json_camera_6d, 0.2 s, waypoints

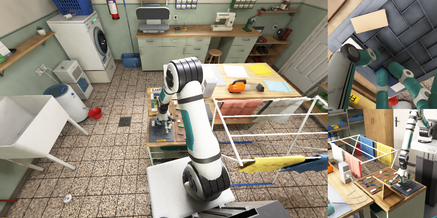R -5 110 977, 0 63 77, -100 -2 2, 21, tips 0 -19 146, 113 -37 129, 11 15 146, -11 14 146, -113 -37 129. Base. Camera 885, 0 -63 -78
{"arm": {"position": [-0.005, 0.110, 0.977], "rotation": [-0.028, 0.775, -0.632, -1.000, -0.020, 0.020], "gripper": 0.021, "thumb": [0.000, -0.019, 0.146], "index": [0.113, -0.037, 0.129], "middle": [0.011, 0.015, 0.146], "ring": [-0.011, 0.014, 0.146], "little": [-0.113, -0.037, 0.129]}, "base": [0.000, 0.000, 0.000]}

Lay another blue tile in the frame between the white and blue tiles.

{"arm": {"position": [0.023, 0.117, 0.970], "rotation": [-0.227, 0.754, -0.616, -0.974, -0.174, 0.146], "gripper": 0.034, "thumb": [0.000, -0.025, 0.146], "index": [0.113, -0.037, 0.129], "middle": [0.015, 0.020, 0.146], "ring": [-0.015, 0.020, 0.146], "little": [-0.113, -0.037, 0.129]}, "base": [0.000, 0.000, 0.000]}
